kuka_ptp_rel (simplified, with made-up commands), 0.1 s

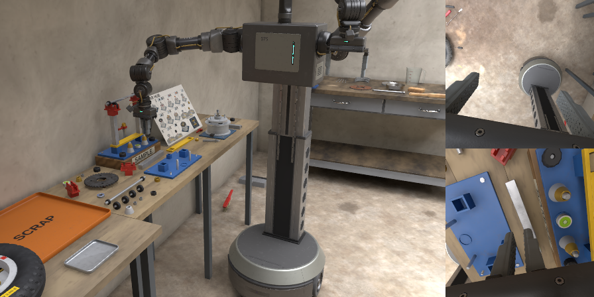R joints 79 72 -103 92 -67 -4 111, 421 -553 175, 0 0 -100, -1 -100 0, 13. L joints -27 139 38 112 -72 39 146, 450 373 541, 0 0 -100, 0 -100 0, 110. Torso joints 906. Base. Camera 1892 662 785, -83 -44 -35, -47 88 0

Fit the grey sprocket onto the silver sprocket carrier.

R: PTP_REL {A1 -0.02, A2 -0.04, A3 -0.01, A4 -0.13, A5 0.03, A6 0.05, A7 -0.07}
L: PTP_REL {A1 -0.06, A2 0.07, A3 0.02, A4 -0.06, A5 0.02, A6 0.01, A7 0.02}
SET_base({forward 27.5, left 0.0, turn_left -0.12})
